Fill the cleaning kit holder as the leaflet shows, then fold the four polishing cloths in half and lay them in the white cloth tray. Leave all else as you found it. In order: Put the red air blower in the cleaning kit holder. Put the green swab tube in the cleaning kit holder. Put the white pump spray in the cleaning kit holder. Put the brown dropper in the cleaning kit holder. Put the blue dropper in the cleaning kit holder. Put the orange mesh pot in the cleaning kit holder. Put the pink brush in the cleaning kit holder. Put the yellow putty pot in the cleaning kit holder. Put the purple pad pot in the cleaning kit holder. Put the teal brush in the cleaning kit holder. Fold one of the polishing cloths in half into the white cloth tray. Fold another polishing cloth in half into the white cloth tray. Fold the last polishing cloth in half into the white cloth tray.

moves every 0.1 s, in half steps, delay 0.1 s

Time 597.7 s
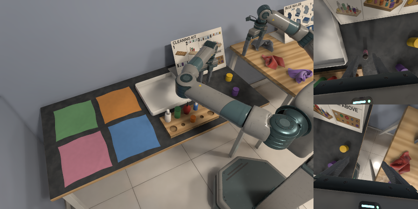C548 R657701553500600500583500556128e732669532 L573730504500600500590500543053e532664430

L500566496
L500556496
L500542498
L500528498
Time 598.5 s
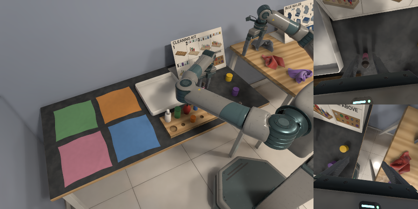C548 R657701553500600500583500556128e732669532 L573742504500600500590500543053e532671429

hold
hold
hold
L500498496
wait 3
L500498498500500500495
hold
L500498498500500500495
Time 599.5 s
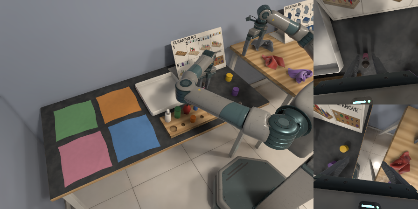C548 R657701553500600500583500556128e732669532 L573742504500600500590500543048e532671429

hold
L500498496500500500495
hold
L500498496500500500495
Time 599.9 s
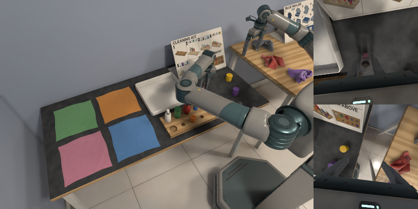C548 R657701553500600500583500556128e732669532 L573742504500600500590500543038e532671429

hold
L498498498502500500495
hold
L500498498500500500495
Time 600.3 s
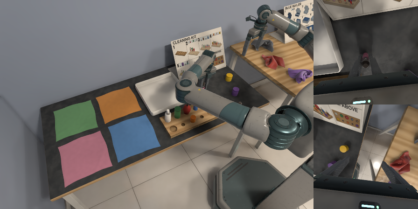C548 R657701553500600500583500556128e732669532 L573742504500600500590500543028e532671429

L500498498500500500500
L500498498500500500495
hold
L500498498500500500495
hold
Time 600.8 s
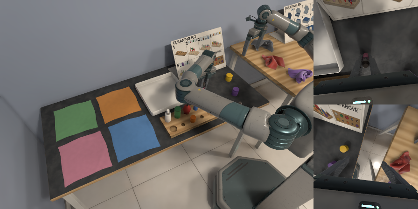C548 R657701553500600500583500556128e732669532 L573742504500600500590500543022e532671429

hold
L500488496
L500476496
L500454496
L500434498
L500412498
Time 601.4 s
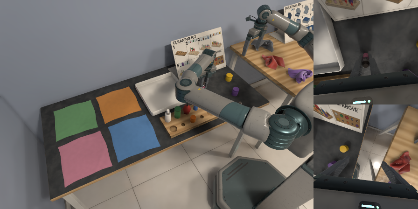C548 R657701553500600500583500556128e732669532 L573739504500600500590500543022e532670429

L500396498
L500386496
L500384496
L497392490
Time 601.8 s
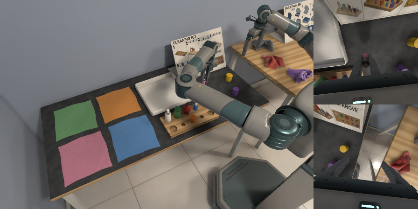C548 R657701553500600500583500556128e732669532 L573725504500600500590500543022e532661429

L495404486
L487426475
L480448461
L473468445
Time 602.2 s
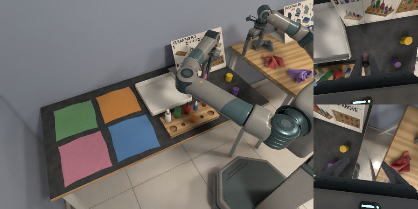C548 R657701553500600500583500556128e732669532 L572709503500600500590500543022e531653428

L466484432e459494444
L457492418e452494431
L451496409e447498419
L446498399
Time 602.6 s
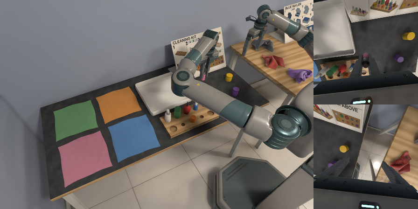C548 R657701553500600500583500556128e732669532 L566705492500600500590500543022e523650417

L444498391
L441498383
L437500377
L435498375
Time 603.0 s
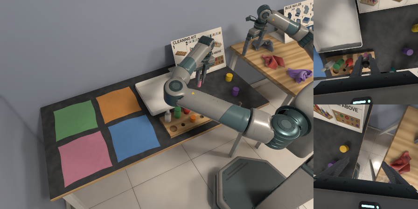C548 R657701553500600500583500556128e732669532 L558705478500600500590500543022e516651404

L435498375
L437498377
L439500381
L444500387e481504381
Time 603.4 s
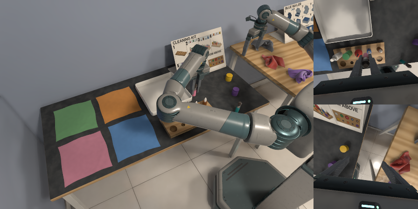C548 R657701553500600500583500556128e732669532 L547705456500600500590500543022e508654379

L446498395
L453498404
L457498416
L464498428
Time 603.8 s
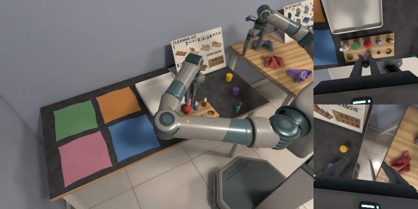C548 R657701553500600500583500556128e732669532 L538705440500600500590500543022e506654361

L471500442
L479506455
L486516469
L493532482
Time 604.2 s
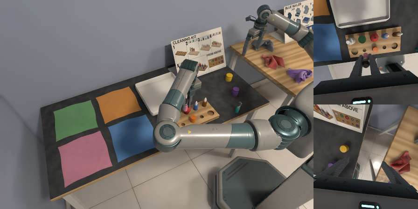C548 R657701553500600500583500556128e732669532 L534706432500600500590500543022e506655353

L498548492
L500566496
L502578498
L502586498e500530492
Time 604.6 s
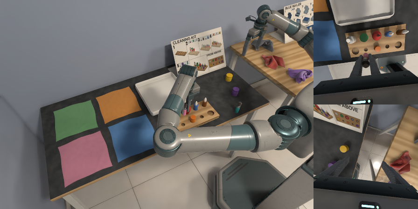C548 R657701553500600500583500556128e732669532 L532712430500600499590500543022e506658350

L502588498e500526494
Re494504500 L502582498e500528496
L502572498e500526496
L502556500
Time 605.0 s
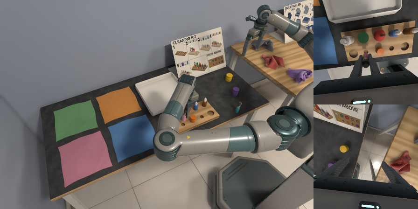C548 R657701553500600500583500556128e731669532 L532726429500600499590500543022e506663349

L502540498
L502522500
hold
hold
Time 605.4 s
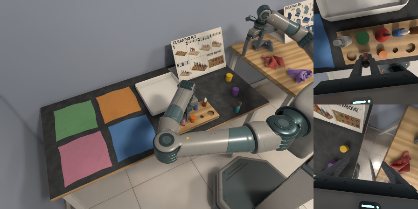C548 R657701553500600500583500556128e731670532 L533734430500600500590500543022e506665349

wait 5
L502498500
hold
hold
hold
hold
L502500500
L502504500
